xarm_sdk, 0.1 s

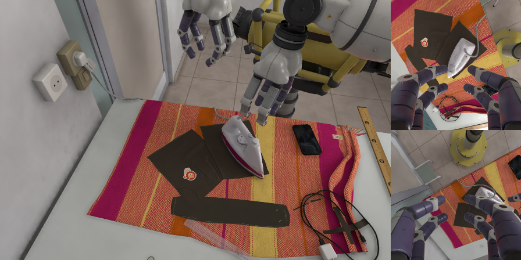R 487 -298 314, 0 0 -100, 19 98 0, 53, tips 29 -41 234, 29 38 234, -29 38 234, -29 -38 234. L 589 -44 230, 15 -6 -99, -97 19 -15, 55, tips 29 45 233, 29 -36 232, -29 -36 232, -29 36 232. Camera 1212 34 837, -57 -29 -77, -46 89 0
right.set_servo_cartesian([486.6, -298.3, 313.9, 180.0, 0.0, 169.0])
right.set_gripper_position(225)
right.move_thumb(29.5, -41.4, 234.2)
right.move_index(29.5, 37.6, 234.2)
right.move_middle(-29.5, 37.6, 234.2)
right.move_ring(-29.5, -37.6, 234.2)
left.set_servo_cartesian([588.9, -43.6, 229.6, -171.1, -1.8, -101.2])
left.set_gripper_position(233)
left.move_thumb(29.5, 44.9, 233.0)
left.move_index(29.5, -35.9, 232.0)
left.move_middle(-29.5, -35.9, 232.0)
left.move_ring(-29.5, 36.0, 232.0)

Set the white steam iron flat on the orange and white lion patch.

right.set_servo_cartesian([486.6, -298.4, 313.8, 180.0, 0.0, 169.0])
right.set_gripper_position(159)
right.move_thumb(29.5, -36.4, 234.2)
right.move_index(29.5, 31.6, 233.3)
right.move_middle(-29.5, 31.6, 233.3)
right.move_ring(-29.5, -31.6, 233.3)
left.set_servo_cartesian([582.3, -55.4, 220.6, -170.4, -1.8, -110.2])
left.set_gripper_position(257)
left.move_thumb(29.5, 47.9, 235.0)
left.move_index(29.5, -47.9, 235.0)
left.move_middle(-29.5, -47.9, 235.0)
left.move_ring(-29.5, 48.0, 235.0)
